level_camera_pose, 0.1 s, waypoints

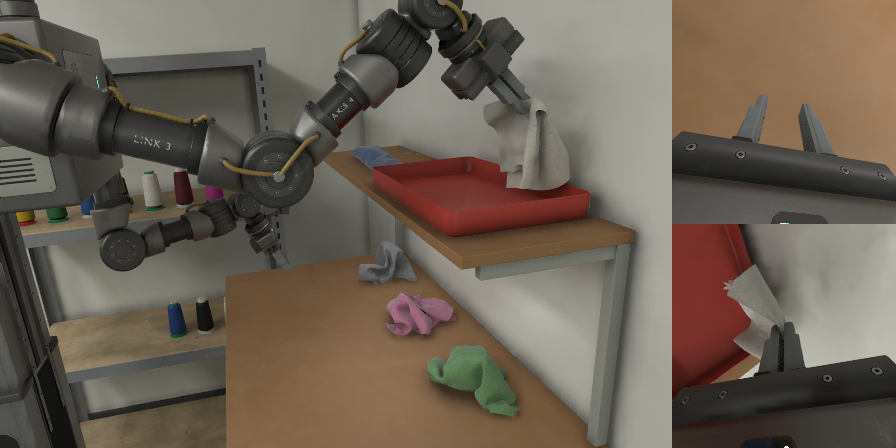R 279 62 754, 69 70 15, 69 -71 15, 3. L -175 497 1247, 44 89 10, 22 0 -98, 39. Base. Camera 592, -2 30 95, 100 7 0
R570515438569570515569429515003 L456624562544589510522500402039 B500500500

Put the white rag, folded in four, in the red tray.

R570518438570570515569429515000
